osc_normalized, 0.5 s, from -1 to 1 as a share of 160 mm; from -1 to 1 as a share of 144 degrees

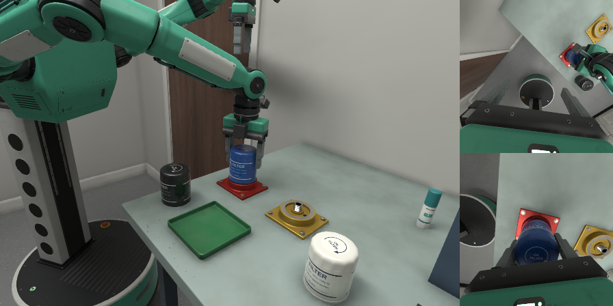R 705 -80 82, 0 0 -100, 99 -16 0, 75. L 638 120 357, 0 0 -100, 0 -100 0, 110. Camera 850 -747 396, -25 89 -40, 96 28 3

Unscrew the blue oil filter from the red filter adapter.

[0.002, -0.001, 0.010, 0.000, 0.001, 0.379, -0.18, 0.002, 0.001, 0.000, 0.000, 0.000, 0.000, -1.00]
